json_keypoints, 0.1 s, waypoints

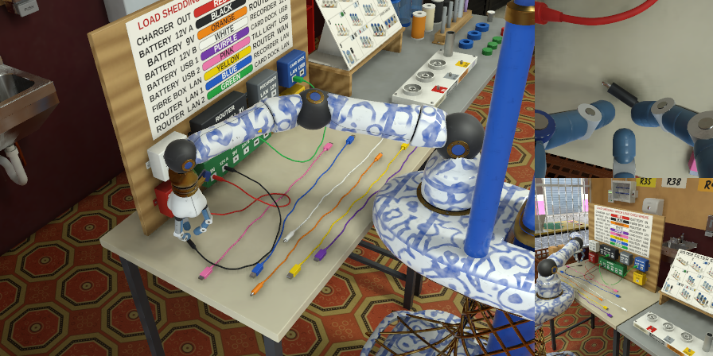R 553 420 57, 15 -5 -99, -93 32 -16, 15, tips 0 -16 145, 13 8 144, -13 8 144. Base. Camera -273 1089 975, 52 -61 -60, -80 -60 -8
{"arm": {"points": [534.2, 426.2, 175.8, 569.0, 414.8, 60.2, 536.4, 426.0, 54.6], "thumb": [0.0, -16.4, 145.0], "index": [12.8, 7.7, 144.5], "middle": [-12.9, 7.7, 144.4]}, "base": [0.0, 0.0, 0.000]}

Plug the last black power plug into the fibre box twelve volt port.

{"arm": {"points": [534.3, 426.4, 167.8, 564.9, 416.1, 51.5, 540.5, 424.8, 47.3], "thumb": [0.0, -18.3, 146.8], "index": [15.9, 8.9, 146.4], "middle": [-15.3, 8.9, 146.3]}, "base": [0.1, 0.0, 0.000]}
